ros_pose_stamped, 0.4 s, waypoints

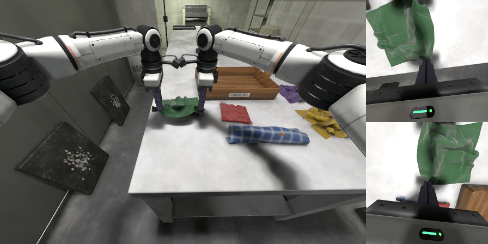R 589 -81 91, 3 -1 -100, 100 -7 3, 2. L 586 104 90, 3 1 -100, -100 0 -3, 2. Base. Head 0 45. Camera 151 0 429, 71 0 -71, 0 -100 0
right_pose: {position: {x: 0.5888, y: -0.0814, z: 0.0912}, orientation: {x: 0.733, y: 0.680, z: 0.008, w: 0.013}}
right_gripper: {position: 0.0018}
left_pose: {position: {x: 0.5864, y: 0.1037, z: 0.0901}, orientation: {x: -0.708, y: 0.706, z: -0.008, w: 0.011}}
left_gripper: {position: 0.0019}
base: {forward: 0.0000, left: 0.0000, turn_left: 0.000}
head: {pan: -0.001, tilt: 0.783}

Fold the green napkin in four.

right_pose: {position: {x: 0.5643, y: -0.0919, z: 0.1259}, orientation: {x: 0.722, y: 0.692, z: 0.014, w: 0.019}}
right_gripper: {position: 0.0000}
left_pose: {position: {x: 0.5616, y: 0.1044, z: 0.1237}, orientation: {x: -0.708, y: 0.705, z: -0.014, w: 0.018}}
left_gripper: {position: 0.0000}
head: {pan: -0.003, tilt: 0.783}
